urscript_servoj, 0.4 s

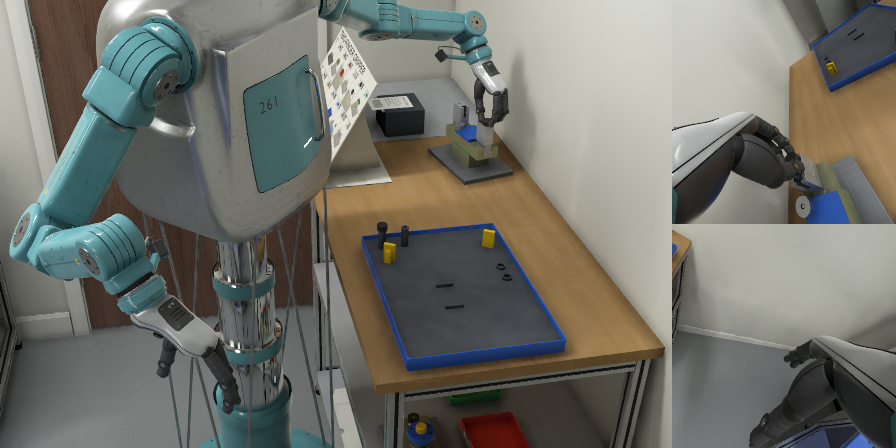R joints -22 29 46 124 53 -83 -15, 287 -482 1094, 0 0 -100, 100 0 0, 96, tips 15 -12 123, 21 106 124, 4 106 125. L joints -10 61 29 38 98 -75 -91, 234 701 1007, 1 0 -100, -92 38 -1, 11, tips 25 -34 124, 24 -65 126, 5 -56 124. Torso joints 514. Base. Camera 910 -1150 1888, -44 73 -52, 86 51 -1
servoj([-0.3886, 0.5042, 0.8012, 2.1571, 0.9218, -1.4480, -0.2617]) # right
rq_move(0) # right
set_thumb([0.015, -0.012, 0.123]) # right
set_index([0.021, 0.106, 0.124]) # right
set_middle([0.004, 0.106, 0.125]) # right
servoj([-0.1757, 1.0644, 0.5112, 0.6555, 1.7190, -1.3024, -1.5961]) # left
rq_move(226) # left
set_thumb([0.025, -0.034, 0.124]) # left
set_index([0.024, -0.065, 0.126]) # left
set_middle([0.005, -0.056, 0.124]) # left
set_torso([0.514])
set_base([0.000, 0.000, 0.0000])

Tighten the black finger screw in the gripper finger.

servoj([-0.3882, 0.5043, 0.8011, 2.1553, 0.9222, -1.4475, -0.2626]) # right
servoj([-0.4606, 0.9696, 0.6952, 0.9892, 1.6602, -1.0699, -1.1778]) # left
rq_move(211) # left
set_thumb([0.025, -0.032, 0.124]) # left
set_index([0.023, -0.068, 0.126]) # left
set_middle([0.005, -0.060, 0.124]) # left
set_base([0.000, 0.000, 0.0001])
